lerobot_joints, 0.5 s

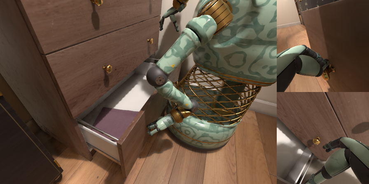R joints 140 19 76 137 103 89 -67, 279 -94 543, -11 -25 -96, 98 -18 -6, 81, tips 13 -10 103, 18 89 104, 3 90 105. L joints 41 33 22 103 0 107 58, 188 313 212, 63 -3 -78, -15 -98 -9, 0, tips 25 -50 96, 18 -46 105, 2 -57 106. Torso joints 204. Camera 59 673 705, 38 -70 -61, -88 -47 0
{"right_j1.pos": 139.6, "right_j2.pos": 19.0, "right_j3.pos": 75.8, "right_j4.pos": 136.7, "right_j5.pos": 102.8, "right_j6.pos": 88.8, "right_j7.pos": -67.0, "right_grip.pos": 100, "right_thumb_x.pos": 12.6, "right_thumb_y.pos": -10.4, "right_thumb_z.pos": 103.3, "right_index_x.pos": 17.8, "right_index_y.pos": 89.0, "right_index_z.pos": 104.3, "right_middle_x.pos": 3.4, "right_middle_y.pos": 89.6, "right_middle_z.pos": 105.3, "left_j1.pos": 41.2, "left_j2.pos": 33.1, "left_j3.pos": 22.2, "left_j4.pos": 102.5, "left_j5.pos": 0.2, "left_j6.pos": 107.4, "left_j7.pos": 58.4, "left_grip.pos": 0, "left_thumb_x.pos": 25.3, "left_thumb_y.pos": -50.2, "left_thumb_z.pos": 95.6, "left_index_x.pos": 17.5, "left_index_y.pos": -45.7, "left_index_z.pos": 104.5, "left_middle_x.pos": 2.1, "left_middle_y.pos": -56.6, "left_middle_z.pos": 105.8, "t1.pos": 204.1}

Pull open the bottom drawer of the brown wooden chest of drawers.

{"right_j1.pos": 139.5, "right_j2.pos": 18.8, "right_j3.pos": 75.7, "right_j4.pos": 136.5, "right_j5.pos": 102.8, "right_j6.pos": 88.8, "right_j7.pos": -66.9, "right_grip.pos": 100, "right_thumb_x.pos": 12.6, "right_thumb_y.pos": -10.3, "right_thumb_z.pos": 103.3, "right_index_x.pos": 17.8, "right_index_y.pos": 89.0, "right_index_z.pos": 104.3, "right_middle_x.pos": 3.4, "right_middle_y.pos": 89.6, "right_middle_z.pos": 105.3, "left_j1.pos": 40.6, "left_j2.pos": 32.6, "left_j3.pos": 22.6, "left_j4.pos": 102.6, "left_j5.pos": 0.2, "left_j6.pos": 107.5, "left_j7.pos": 58.5, "left_grip.pos": 65, "left_thumb_x.pos": 9.7, "left_thumb_y.pos": -1.4, "left_thumb_z.pos": 103.3, "left_index_x.pos": 17.1, "left_index_y.pos": -71.4, "left_index_z.pos": 104.3, "left_middle_x.pos": 3.9, "left_middle_y.pos": -70.4, "left_middle_z.pos": 104.3, "t1.pos": 204.1}
